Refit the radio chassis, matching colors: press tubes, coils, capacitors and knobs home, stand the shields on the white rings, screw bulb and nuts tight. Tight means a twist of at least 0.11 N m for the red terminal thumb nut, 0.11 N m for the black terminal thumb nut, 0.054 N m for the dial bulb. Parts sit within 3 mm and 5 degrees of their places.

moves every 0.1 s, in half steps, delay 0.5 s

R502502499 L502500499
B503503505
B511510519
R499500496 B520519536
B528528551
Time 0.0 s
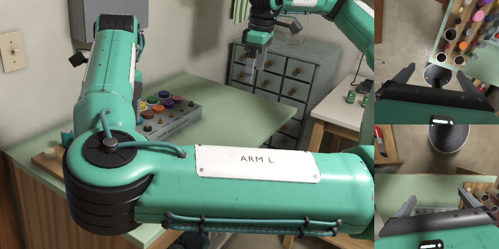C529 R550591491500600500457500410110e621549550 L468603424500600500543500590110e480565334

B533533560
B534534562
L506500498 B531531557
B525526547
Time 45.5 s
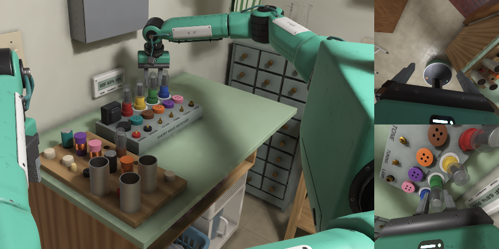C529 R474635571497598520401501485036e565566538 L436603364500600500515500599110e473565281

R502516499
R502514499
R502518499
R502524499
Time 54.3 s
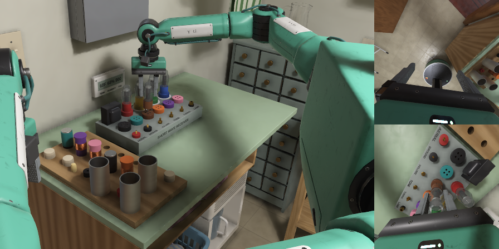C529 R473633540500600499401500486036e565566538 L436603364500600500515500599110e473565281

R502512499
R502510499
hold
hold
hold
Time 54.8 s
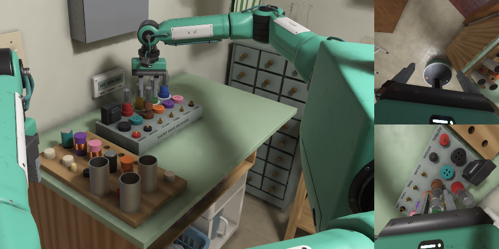C529 R473633539500600499401500486036e565566538 L436603364500600500515500599110e473565281

R500506497
R500512497
R502516499
R502516499
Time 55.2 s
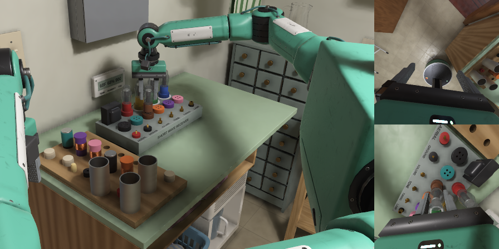C529 R473635540500600499401500486036e565567538 L436603364500600500515500599110e473565281

R503518498
R503522498
R502524499
R503522498
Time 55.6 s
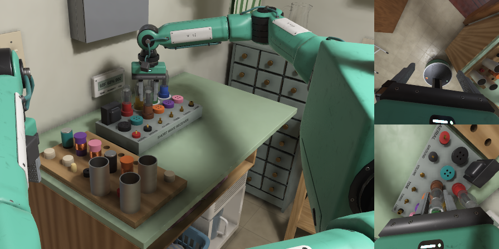C529 R473637539500600499401500486036e565567537 L436603364500600500515500599110e473565281

hold
hold
R503512498
R502502499500498500510
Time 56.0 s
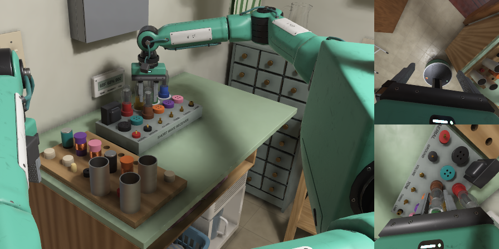C529 R472638540500600500401500486036e564567537 L436603364500600500515500599110e473565281

R502500499
hold
hold
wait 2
R500478497
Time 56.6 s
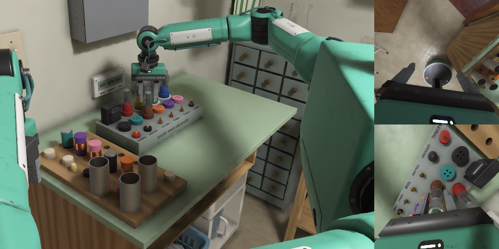C529 R472638540500600500401500485045e564567537 L436603364500600500515500599110e473565281

R500452497
R498426494e499474498
R490416485e490474497
R468434459e465482492
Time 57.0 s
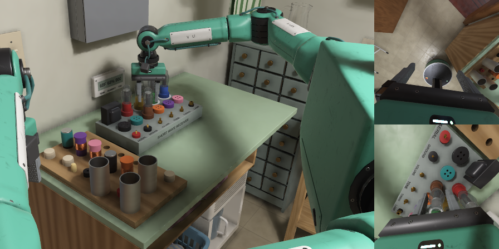C529 R472638540500600500401500485046e564567537 L436602364500600500515500599110e473565281

R448464434499502498503e441482483
R435492422
R431508420
R434518420
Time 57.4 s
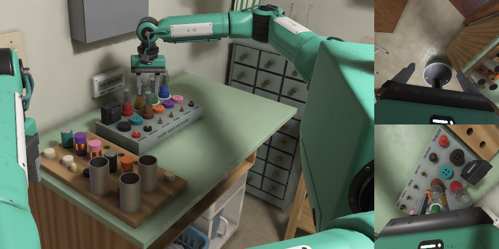C529 R472628539500600500401500485046e565565537 L436602364500600500515500599110e473565281

R434522420
R432522418
R434524420
R434526420
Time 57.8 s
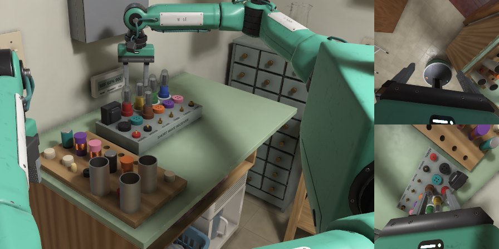C529 R462619527501600499401501486049e554561534 L436603364500600500515500599110e473566281

R435528422
R441532429
R451536439e439510452
R465540456
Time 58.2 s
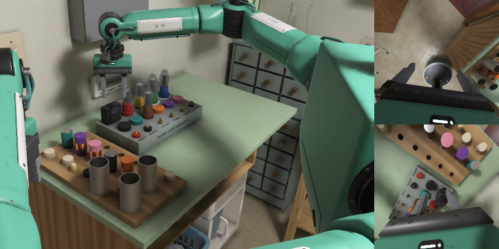C529 R447623510501600499401501486049e538561527 L436602364500600500515500599110e473565281

R480542472
R493536488
R499524498
R503514500
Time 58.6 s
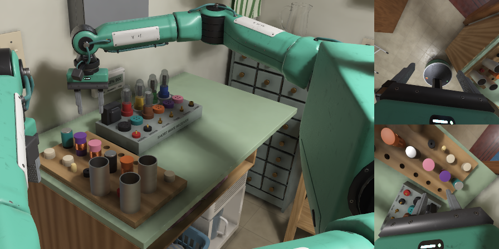C529 R432629493501600499401501486049e522564517 L436603364500600500515500599110e473565281

hold
hold
hold
R503514500501498502500
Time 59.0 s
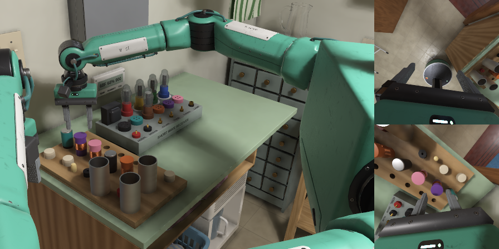C529 R427637486501600499401501486049e515567511 L436603364500600500515500599110e473565281

R504528499
R504534499
R502532499
R502526499
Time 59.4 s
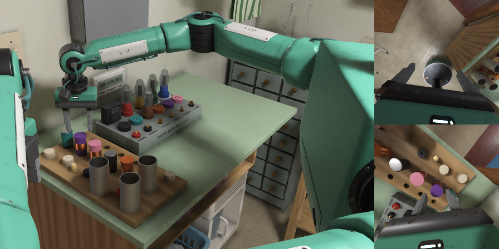C529 R427639486501600499401500486049e515568511 L436603364500600500515500599110e474565281

R502518499
hold
hold
hold
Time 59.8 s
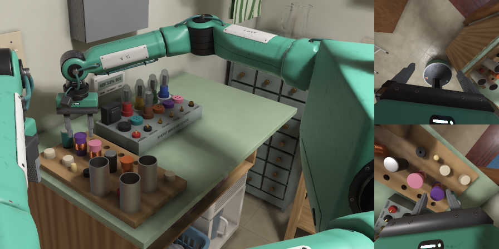C529 R427645487500600500401500485049e515570511 L436603364500600500515500599110e473565281

R502500499500500500460
R502500499500500500460
R503500498500500500460
hold
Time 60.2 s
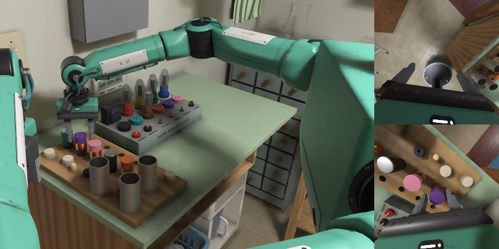C529 R427648487500600500401500485049e515572510 L436603364500600500515500599110e473565281

hold
hold
R502478499
R502452499
R503426500
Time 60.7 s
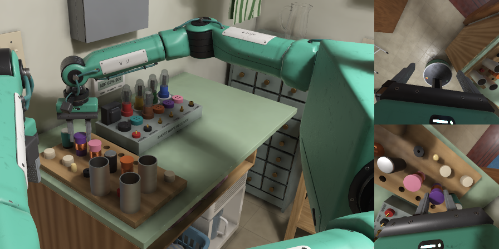C529 R427648486500600500401500485036e515572510 L436603364500600500515500599110e473565281

R502408503
R509400508
R517402518
R535420541e534460527
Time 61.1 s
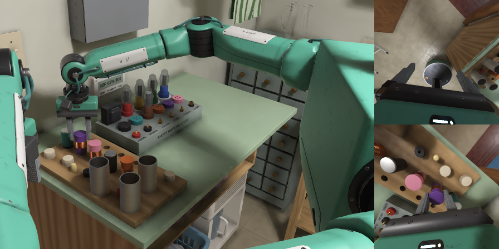C529 R427645486500600500401500485036e515571510 L436603364500600500515500599110e473565281

R554440562
R566460573
R568472579
R569480580
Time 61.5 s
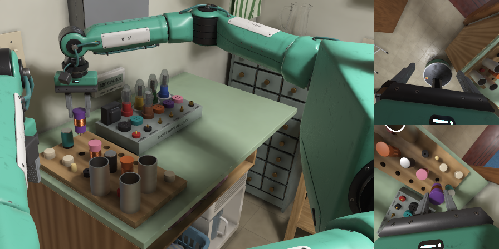C529 R428625488500600500401500485036e517563513 L436603364500600500515500599110e473565281

R569484580
R571484582
R571482582
R569482580
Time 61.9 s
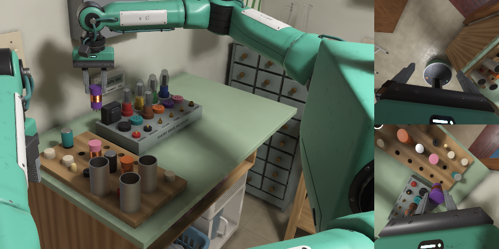C529 R439613501500600500401500485036e529557521 L436603364500600500515500599110e473565281

R569484580e566498522
R568484579
R570484578
R571484579
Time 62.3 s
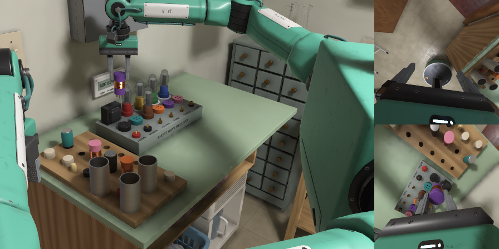C529 R454609520500600499401500485036e545558530 L436603364500600500515500599110e473565281

R571486582
R569494580
R567510577
R553542560
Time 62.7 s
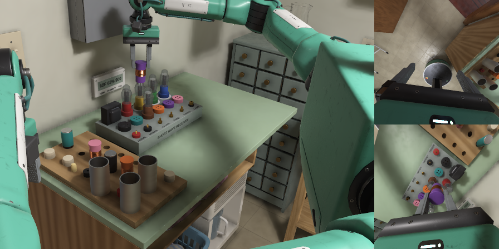C529 R469605537500600499401500485036e560558536 L436603364500600500515500599110e473565281

R537574540
R519588518
R507588505
R500576497e496502498
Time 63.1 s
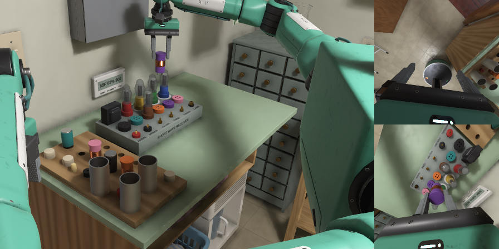C529 R483603555500600499401500485036e573561539 L436603364500600500515500599110e473565281

R502562496
R502542496
R503530498
R502514499
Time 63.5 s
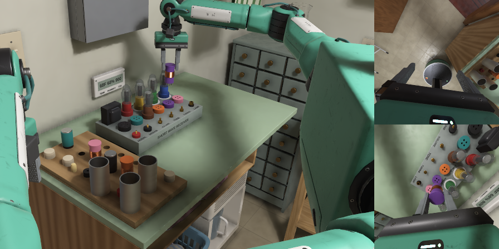C529 R490619563500600499401500485036e580565539 L436603364500600500515500599110e473565281

hold
hold
R502502496
R501506494500502500500
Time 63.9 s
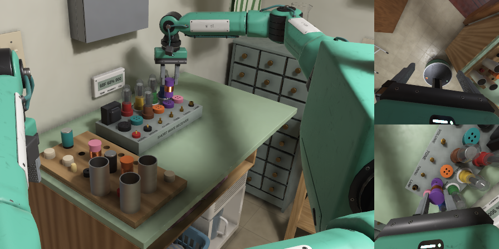C529 R490631563500600500401500485036e580566539 L436603364500600500515500599110e473565281

R501510494
R500510497
hold
hold
hold
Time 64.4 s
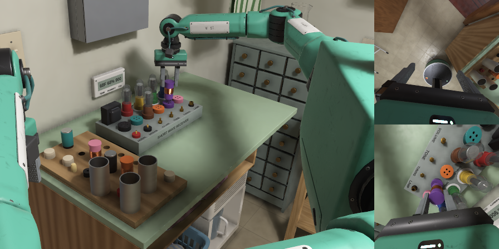C529 R490633563500600500401500485036e579566539 L436603364500600500515500599110e473565281

R502508499
R502514499
R502518499
R503516498
R502516496
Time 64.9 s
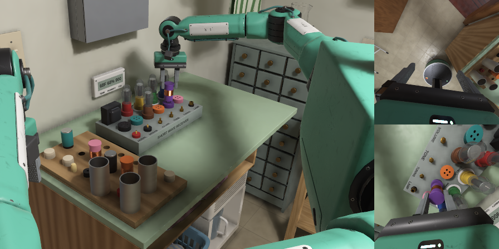C529 R490634563501600500401501486036e579567539 L436603364500600500515500599110e473565281

R503522498498500501500
R502524499
hold
hold
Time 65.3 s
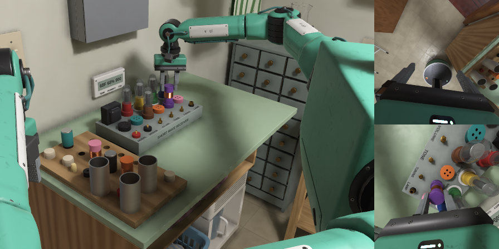C529 R490637563500600500401500486036e579567539 L436603364500600500515500599110e473565281

hold
R503512498
R502502499498500501510
R500500497
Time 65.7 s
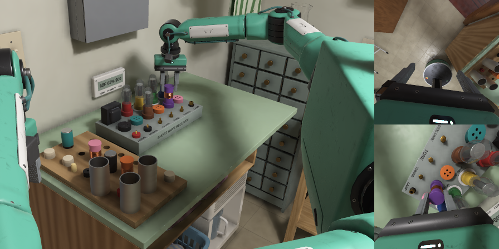C529 R490637563500600500401500486036e578567539 L436603364500600500515500599110e473565281

hold
hold
hold
hold
hold
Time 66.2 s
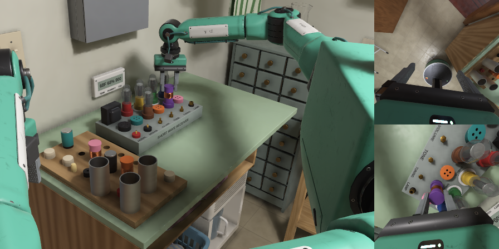C529 R490637563500600500401500486044e578567539 L436603364500600500515500599110e473565281

R502478499
R501452494
R491434476
R478432456
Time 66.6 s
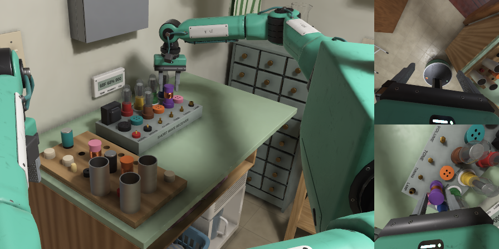C529 R489637563500600499401500486046e579567539 L436602364500600500515500599110e473565281

R462450433
R450474415
R448494406e454484493
R448502403
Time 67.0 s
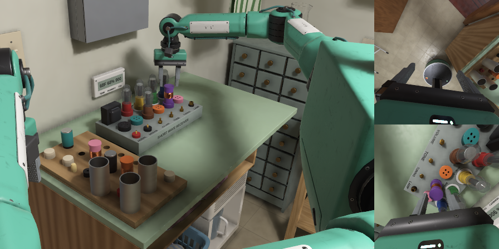C529 R489630562500600499401499486046e579567539 L436602364500600500515500599110e473565281

R448504403
R447508404500498500500
R447508404
R447508404
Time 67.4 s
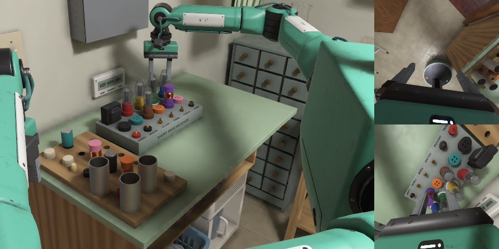C529 R480621547500600499401500486046e575565539 L436603364500600500515500599110e473565281

R447508404
R447506404e430488474
R447506404
R447508404
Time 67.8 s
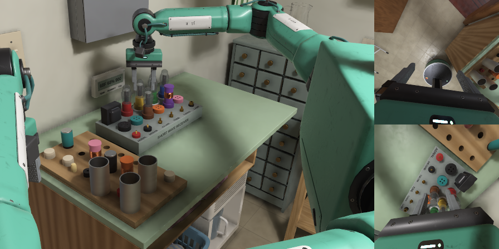C529 R468622526500600500401500485046e563562537 L436603364500600500515500599110e473565281

R448512406
R449518407
R455528418501500502500
R464540432e443506461
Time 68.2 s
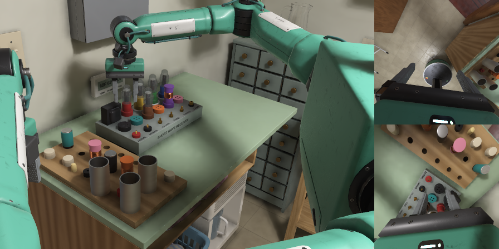C529 R456624506500600500401500485046e548561532 L436603364500600500515500599110e473565281

R477548455
R490548478
R498540491
R502526499
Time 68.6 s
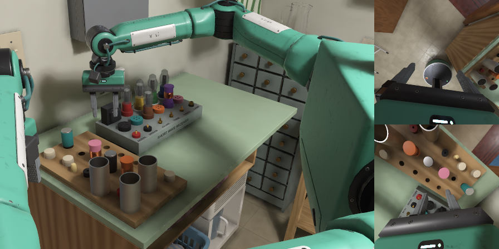C529 R445627485500600500401500485046e532561524 L436603364500600500515500599110e473565281

R502514499
hold
hold
hold
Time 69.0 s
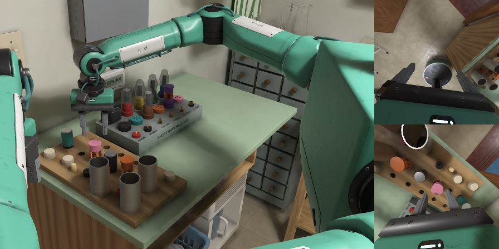C529 R440637477500600500401500485046e523563517 L436603364500600500515500599110e473565281

R502514499
R502528499
R503536500
R502534499
R502526499
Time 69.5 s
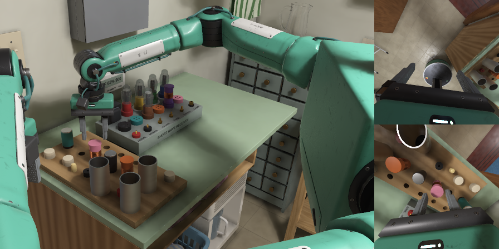C529 R440639477500600500401500485046e522565517 L436603364500600500515500599110e473565281

R502516499
R503508500
hold
hold
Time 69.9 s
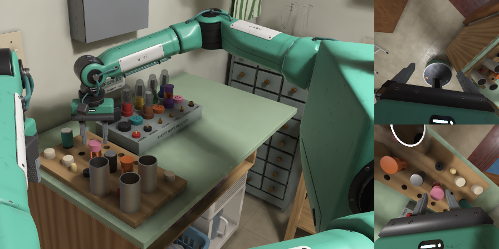C529 R440644477500600500401500485046e522567517 L436603364500600500515500599110e473565281

hold
R502500499500500500460
R502500499500500500460
R502500499500500500460
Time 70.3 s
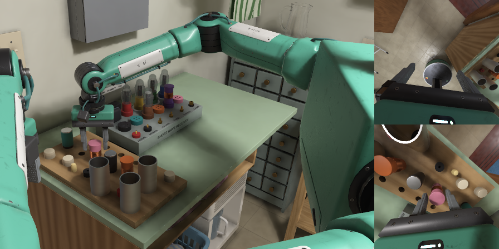C529 R440648477500600500401500485046e521569516 L436603364500600500515500599110e473565281

hold
hold
hold
R502478499
R502450499
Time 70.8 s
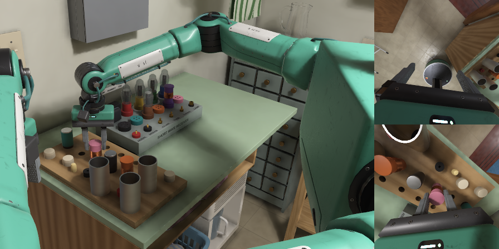C529 R440648477500600500401500485036e521569516 L436603364500600500515500599110e473565281

R503422500
R503404500
R505396506e512454506
R510396515e516452508
R528416542
R544438568
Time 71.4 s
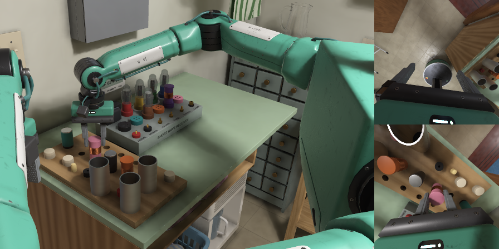C529 R440643477500600500401500485036e522567517 L436603364500600500515500599110e473565281

R555462584
R557476590
R558484592
R558486592
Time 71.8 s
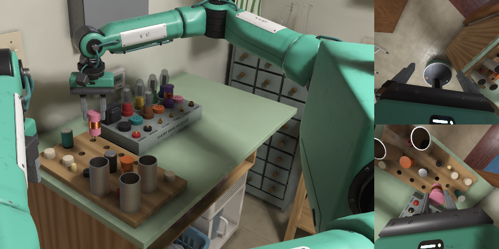C529 R441621479500600500401500485036e525558519 L436603364500600500515500599110e473565281

R558488592e568500528
R559488593500500500500
R558488592
R558488592
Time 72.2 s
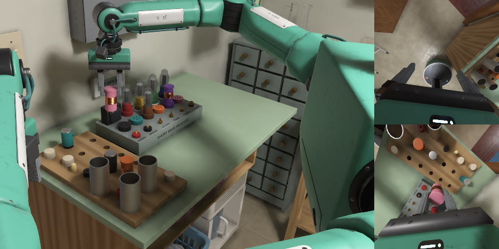C529 R451611496500600500401500485036e539556527 L436603364500600500515500599110e473565281

R559488593
R558488592
R558488592
R558488592
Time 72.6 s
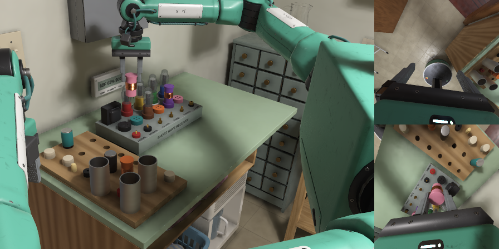C529 R463608516500600500401499485036e555557534 L436603364500600500515500599110e473565281

R558488592
R558490592
R559496593
R557510588499500498500
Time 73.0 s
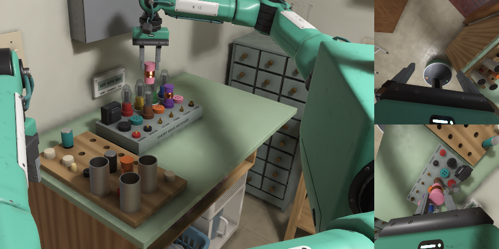C529 R476606537500600499401499485036e569560538 L436603364500600500515500599110e473565281

R547540572
R534568552
R520588528e512508498
R508590507e506504498
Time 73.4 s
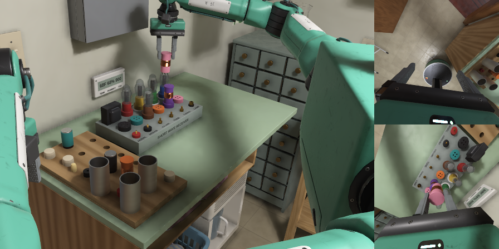C529 R488603558499600499401499485036e579563539 L436603364500600500515500599110e473565281

R503578498
R502564496
R502546496
R502530496
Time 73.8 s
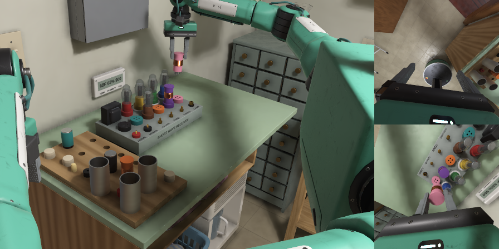C529 R498611574500600498401500485036e584565540 L436603364500600500515500599110e473565281

R503514498
hold
hold
hold
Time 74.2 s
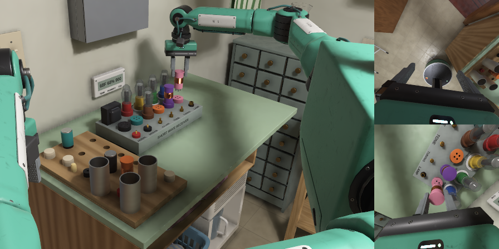C529 R498629575500600499401500485036e584566540 L436603364500600500515500599110e473565281

R500504497
R502508496501502502500
R502510496
R503510498
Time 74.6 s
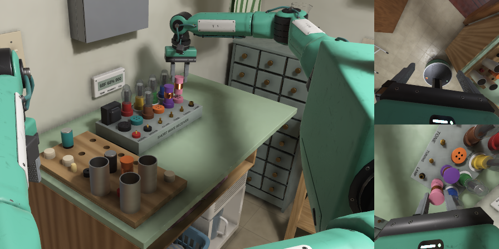C529 R499633575500600499401500485036e584567540 L436603364500600500515500599110e473565281

hold
hold
hold
R500506497
R500512497
